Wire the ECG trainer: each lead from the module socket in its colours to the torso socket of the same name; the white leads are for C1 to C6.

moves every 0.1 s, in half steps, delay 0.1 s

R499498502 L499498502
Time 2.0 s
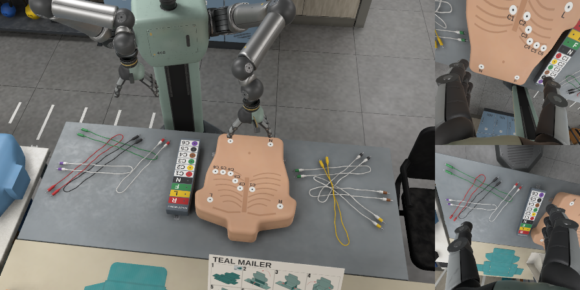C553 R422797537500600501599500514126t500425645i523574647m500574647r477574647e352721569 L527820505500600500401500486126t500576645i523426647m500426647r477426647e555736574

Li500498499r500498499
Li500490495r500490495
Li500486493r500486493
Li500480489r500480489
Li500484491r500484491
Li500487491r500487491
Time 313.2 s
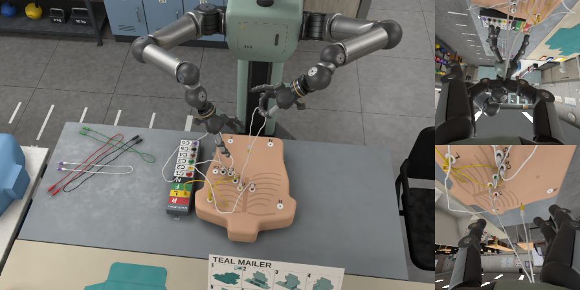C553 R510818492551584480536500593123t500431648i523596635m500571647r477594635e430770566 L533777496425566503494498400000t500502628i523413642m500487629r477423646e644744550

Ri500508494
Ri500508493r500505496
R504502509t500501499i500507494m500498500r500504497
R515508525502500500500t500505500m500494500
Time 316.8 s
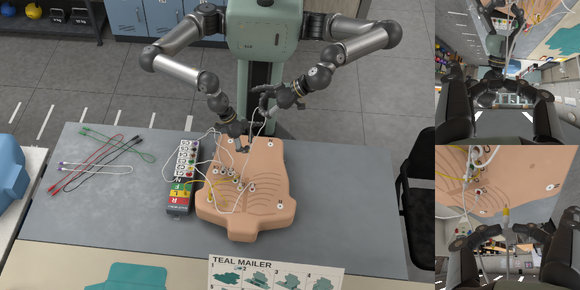C553 R528831497551584481536500593014t500483629i523598633m500514631r477601631e436777560 L533777496425566503494498400000t500502628i523413642m500487629r477423646e644744550

Rt500503500m500495500
Rt500503500m500495500
Rt500504500m500495500
Rt500504499m500495500
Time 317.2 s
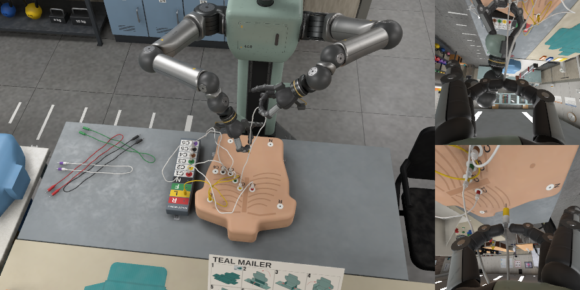C553 R529831497551584481536500593005t500486630i523598633m500509631r477600631e436777560 L533777496425566503494498400000t500502628i523413642m500487629r477423646e644744550

Rt500505499m500495500
Rt500505499
Rt500502499m500496498r500502498
Rt500506496i500502498m500489493r500499500
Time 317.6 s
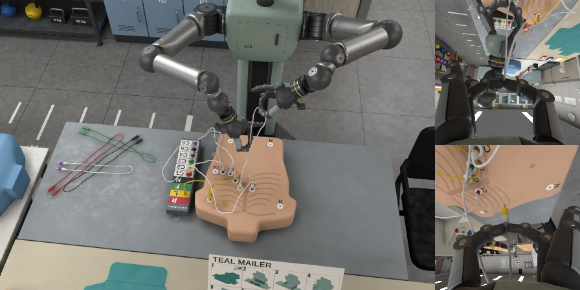C553 R529831497551584481536500593001t500489630i523598633m500507632r477600631e436777560 L533777496425566503494498400000t500502628i523413642m500487629r477423646e644744550

Rt500510493i500499501m500483488r500497503
Rt500512492i500496503m500481486r500494505
R497498503i500495504r500494504
R479498505t500511493i500494504m500482488r500494504 L493504504499498496500
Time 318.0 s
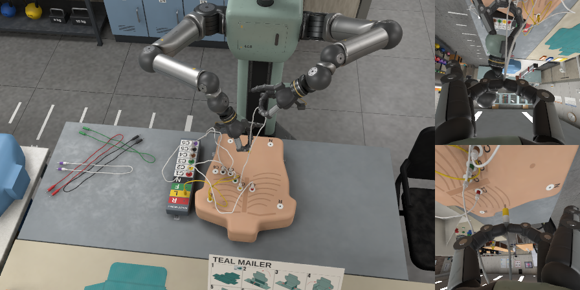C553 R528831497551584481536500593000t500489630i523594637m500507632r477593637e436777560 L533777496425566503495498400000t500502628i523413642m500487629r477423646e644744550

R459498508500504500500t500507495i500494504m500487492r500495504 L485510506500496492500
R437500512500508500500t500506496m500489493r500493504 L475516508501496487500
R417502514500514500500t500507496i500495503r500493504 L467522508501494485500
R403506518502522500500i500495503r500496503e444504555 L455532509500494482500
